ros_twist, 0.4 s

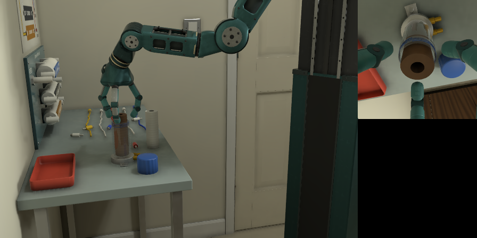R 444 -345 146, 0 0 -100, -36 93 1, 66, tips 0 -42 152, 36 21 152, -36 21 152. Base. Camera 977 670 440, -57 -77 -27, -80 60 -2

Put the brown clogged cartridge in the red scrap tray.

twist: {linear: {x: 0.000, y: 0.000, z: 0.000}, angular: {x: 0.00, y: 0.00, z: 0.00}}
gripper: {position: 0.044}
thumb: {thumb_x: 0.000, thumb_y: 0.030, thumb_z: 0.000}
index: {index_x: -0.025, index_y: -0.014, index_z: 0.000}
middle: {middle_x: 0.026, middle_y: -0.015, middle_z: 0.000}
cmd_vel: {linear: {x: 0.000, y: 0.000}, angular: {z: 0.000}}
